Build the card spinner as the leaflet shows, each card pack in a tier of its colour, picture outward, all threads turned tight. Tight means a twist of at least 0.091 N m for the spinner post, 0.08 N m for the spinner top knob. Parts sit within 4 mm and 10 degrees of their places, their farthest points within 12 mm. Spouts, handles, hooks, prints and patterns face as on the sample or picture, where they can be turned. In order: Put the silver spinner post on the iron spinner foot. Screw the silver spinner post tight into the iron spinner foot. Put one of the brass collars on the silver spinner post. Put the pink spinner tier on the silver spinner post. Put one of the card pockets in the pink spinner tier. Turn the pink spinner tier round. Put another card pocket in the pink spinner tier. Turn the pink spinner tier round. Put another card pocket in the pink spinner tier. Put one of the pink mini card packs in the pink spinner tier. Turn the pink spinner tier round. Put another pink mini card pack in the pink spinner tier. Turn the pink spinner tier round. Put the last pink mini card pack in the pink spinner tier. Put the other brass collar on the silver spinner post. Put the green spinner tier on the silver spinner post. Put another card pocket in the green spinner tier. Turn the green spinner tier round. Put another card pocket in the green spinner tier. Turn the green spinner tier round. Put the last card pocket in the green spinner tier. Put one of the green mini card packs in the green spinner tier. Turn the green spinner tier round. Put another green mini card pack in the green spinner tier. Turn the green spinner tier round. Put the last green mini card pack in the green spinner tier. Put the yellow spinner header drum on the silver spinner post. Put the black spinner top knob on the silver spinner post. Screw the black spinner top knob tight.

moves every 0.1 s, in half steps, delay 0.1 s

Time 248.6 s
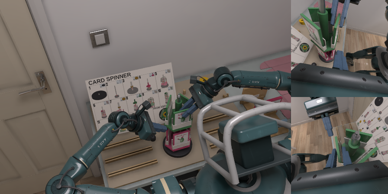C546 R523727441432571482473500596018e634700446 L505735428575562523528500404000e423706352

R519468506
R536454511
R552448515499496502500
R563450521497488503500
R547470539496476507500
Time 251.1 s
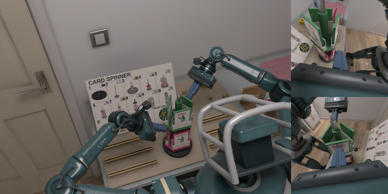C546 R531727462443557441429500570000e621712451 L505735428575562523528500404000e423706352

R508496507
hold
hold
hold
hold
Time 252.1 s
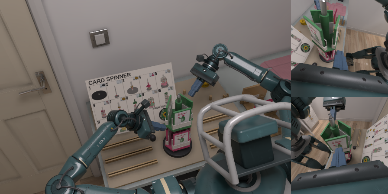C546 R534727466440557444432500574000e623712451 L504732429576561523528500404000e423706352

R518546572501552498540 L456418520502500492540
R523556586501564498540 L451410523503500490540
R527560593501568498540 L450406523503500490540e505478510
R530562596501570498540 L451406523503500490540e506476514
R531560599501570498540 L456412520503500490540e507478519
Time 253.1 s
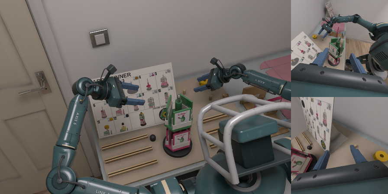C546 R548757511427561531540501592071e643717444 L484693438584549525528500404072e425698356

R536556584499564498500e466494517
R538556584499564498500e457514519 Le500504500
R539558587499564498500
R541558587499568498500
R537554578498564499500
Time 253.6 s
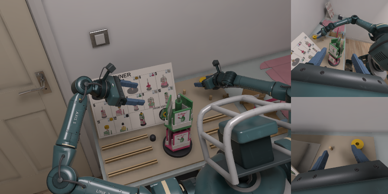C546 R559772534458563565584501554074e634718448 L483693438584549525528500404080e425698357

R533546564498554499500
R526532547499540498500
R516520530499526498500
R508510515500514500500
R505504506500506500500
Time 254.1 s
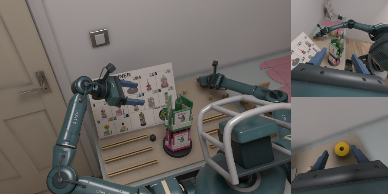C546 R567783549489564576599500514074e617727451 L483693438584549525528500404080e425698357

hold
hold
hold
hold
R498502501
R498510508
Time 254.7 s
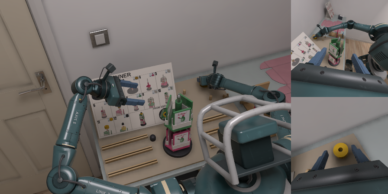C546 R567783550491564576599500511074e616727451 L483693438584549525528500404080e425698357

R499520516
R501536523
R499544525
R499542516
R500532508
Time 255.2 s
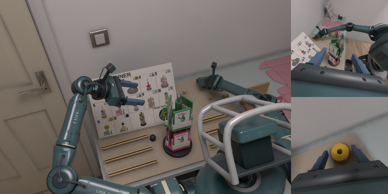C546 R567790554491565576599500512074e607732450 L483693438584549525528500404080e425698357

R501518502
hold
hold
R500500500500500500496
hold
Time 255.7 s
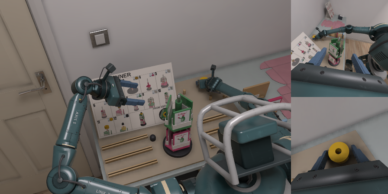C546 R567794555491564576599500512074e602735449 L483693438584549525528500404080e425698357

R500500500500500500496
hold
R500500500500500500496
hold
R500500500500500500496
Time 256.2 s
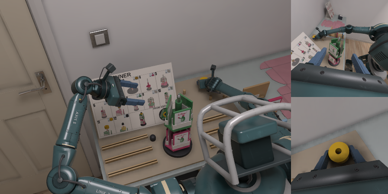C546 R567794555491564576599500512062e603735449 L483693438584549525528500404080e425698357

hold
R500500500500500500496
hold
R500500500500500500496
hold
R500500500500500500496
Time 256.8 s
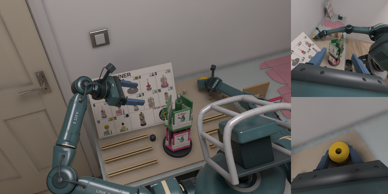C546 R567794555491564576599500512054e603735449 L483693438584549525528500404080e425698357

R500500500500500500505
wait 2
R500488500
R498472499
R493450488500492500500
R484434468500480500500
R473422444500466500500e597442504
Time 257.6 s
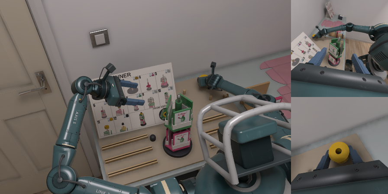C546 R566787553488564576599500516054e608732450 L483693439584549525528500404080e425698357

R462420424500454500500e597442495
R459422413500450500500e586450490
R458422410500448500500e576454483
R457420412500448500500
R457420412500448500500
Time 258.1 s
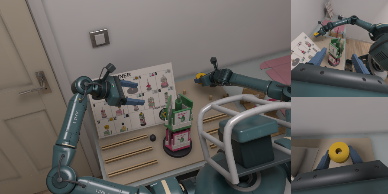C546 R556766532458564564584500554054e631718449 L483693438584548525528500404080e425698357

R458422410500448500500
R460420409500448500500
R460420409500448500500
R460420409500448500500
R461422407500448500500
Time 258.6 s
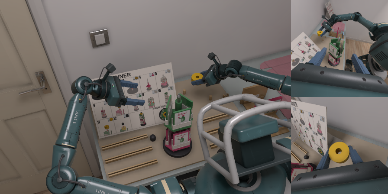C546 R545745509434564539550500586054e642710445 L483693438584549525528500404080e425698357

R461420407500446500500
R463420408500446500500
R463420406500448500500
R463422406499448502500
R465422406499448502500
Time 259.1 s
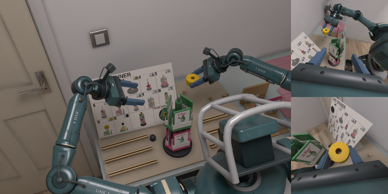C546 R535724484424565504505499600054e640707445 L483693438584549525528500404080e425697357

R467422407498448499500
R469422407500450500500
R470426412500452500500e445466509
R472436419500456500500e444466506
R467464434500468500500
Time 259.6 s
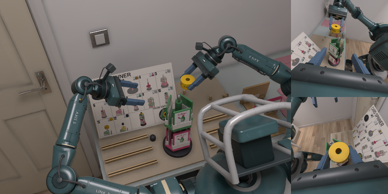C546 R526704460430564469460500591054e628700448 L483693438584549525528500404080e425698357

R462494451500482500500
R465512469
R474516482
R487510494
R496504499
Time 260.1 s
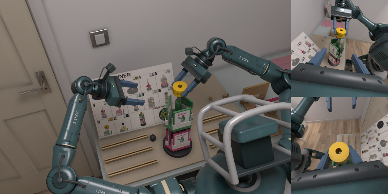C546 R518703450434565461449500586054e619698449 L483693438584549525528500404080e425698357

hold
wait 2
R500508500
R498516499
R498524499
R499528502
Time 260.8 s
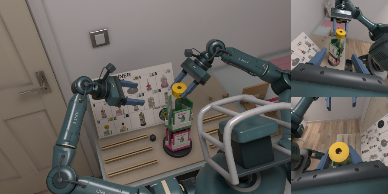C546 R518705450434565461449500586054e619699449 L483693438584549525528500404080e425698357

R499526502
R500522500500498500500
R500512500
hold
hold
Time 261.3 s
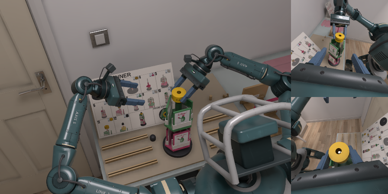C546 R518711450434564461448500586054e620702450 L483693438584549525528500404080e425698357

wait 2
R500508500500502500500
R500514500500504500500
R500520500500504500500
R500522500500504500500
R500520500
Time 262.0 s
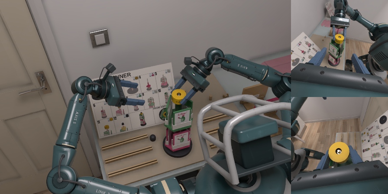C546 R518715450434565462450500587054e621703450 L483693438584549525528500404080e425698357

R500514500
R500508500
hold
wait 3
R500504500500500500520
hold
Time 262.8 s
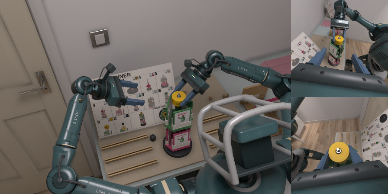C546 R518717450433564463451500587054e622705450 L483693438584549525528500404080e425698357

hold
hold
hold
hold
R505498504 L501508502499500502500
R514492508 L501520504499500504500
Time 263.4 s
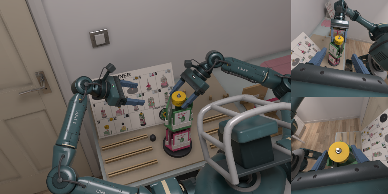C546 R518717450433564463451500587074e623705450 L483693438584549525528500404080e425698357

R530480517 L503544511497502510500
R548470527 L505574518495504515500
R563462533499502502500e543486488 L510598524494506521497e504506522
R574456530496508505500 L509612528495506525500e505504525
R584450525495514511500 L508618529494506527500
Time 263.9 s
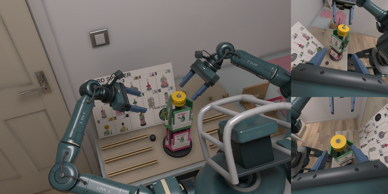C546 R530710456432563463453500588074e629703448 L485711443577560520525500403080e425700360

R592448519494518515500 L508620529494506527500
R591450517493520517506 L508620529494506527500
R583454514494520515500 L507620527494506527500e515506542
R565464513495516511500 L506620529494504527497
R543476509496510507500 L505618531496506528500
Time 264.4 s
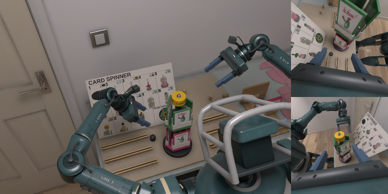C546 R553697461418551473469500595080e650705440 L487744450561579512519500402074e428702371

R522488504496504505500 L505618531496506528497
R508496502 L505618531496506528500
R502498501500500500500 L507612527496504526497
L505602525497504524500e535518552
R498500499 L503582520497504518497e531514543
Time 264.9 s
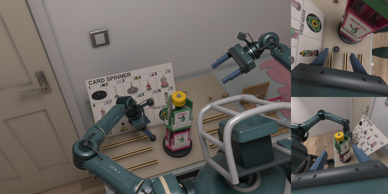C546 R557694462416548475472500596080e655706436 L489775458540591505513500401068e436708386

L502554515499504512500
L500528508500502508497
L499512502
L500502500500498500497
hold
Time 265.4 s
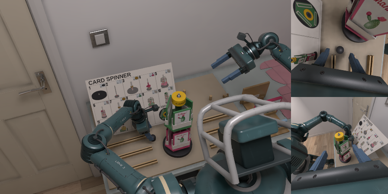C546 R557694462416549475472500596080e654706437 L489786461532595503511500401059e441711393

L500498500500500500497
hold
L500500500500500500497
hold
L500500500500500500497
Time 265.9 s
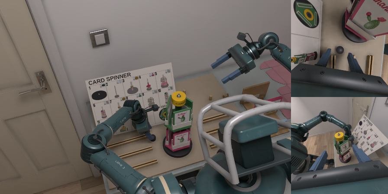C546 R557694462416549475472500596080e654706437 L489785461532595503511500401053e441711393

hold
L500500500500500500497
hold
L500500500500500500497
hold
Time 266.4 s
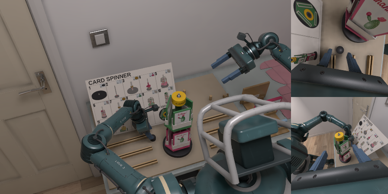C546 R557694462416549475472500596080e654706437 L489785461532595503511500401044e441711393

L500500500500500500496
L502508499
L505520497
L509534497
L511544497
